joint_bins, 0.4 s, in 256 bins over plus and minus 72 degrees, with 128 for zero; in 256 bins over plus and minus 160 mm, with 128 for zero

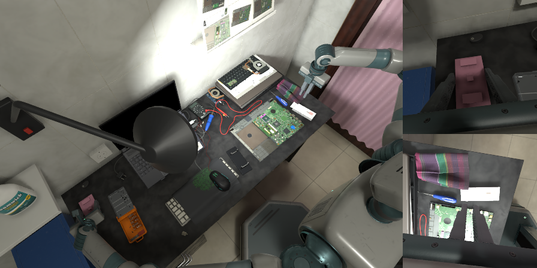R joints 95 74 -96 113 91 -88 -50, 506 -454 144, 0 0 -100, -100 1 0, 13. L joints 71 58 -93 41 128 -30 -42, 783 710 21, 70 -3 -71, -4 -100 0, 69. Torso joints 640. Base. Camera 243 392 1131, 39 -27 -88, -64 -76 -5

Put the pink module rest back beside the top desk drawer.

128 128 128 128 128 128 128 27 127 127 130 126 129 127 126 161 128 128 128 128
